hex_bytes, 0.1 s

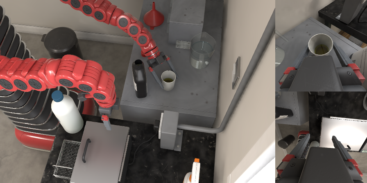R -149 1083 491, 0 100 0, -18 0 -98, 80. L 86 1300 766, 48 61 -63, -79 0 -61, 80. Camera 1351, -4 88 48, 100 5 0

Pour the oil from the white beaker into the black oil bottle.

7FE8038008008008010007F88008277FF800801000
